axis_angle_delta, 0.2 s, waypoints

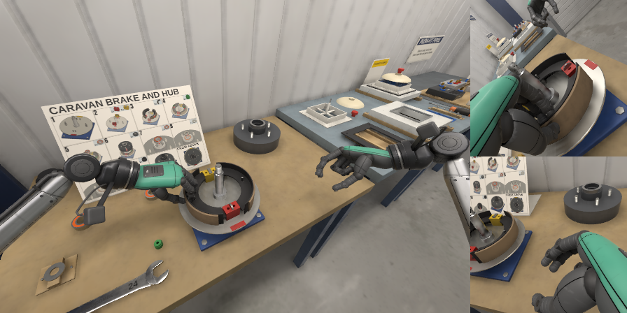R 435 -306 150, -21 68 -70, 96 28 -1, 39, tips 15 20 124, 23 74 126, 6 73 125, -10 40 66, -22 39 60. L 455 65 104, 11 -29 -95, -18 94 -31, 2, tips 16 -40 122, 20 -57 125, 4 -56 124, -12 -58 122, -28 -56 110. Base. Head -8 32. Camera 151 -13 490, 76 -12 -64, -14 -99 2

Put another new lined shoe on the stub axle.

right position: 0.0 0.0 0.0; gripper: 4.9; thumb: 0.0 -1.6 0.1; index: -0.3 1.9 0.1; middle: -0.1 -2.0 -1.8; ring: 0.0 0.0 0.0; little: 0.0 0.0 0.0
left position: 0.0 0.0 0.1; gripper: 0.0; thumb: -0.1 -1.7 -0.7; index: -0.1 1.3 -0.5; middle: 0.0 0.4 -0.1; ring: 0.0 0.2 -0.2; little: 0.0 0.0 0.0
base: 0.0 0.0 0.0
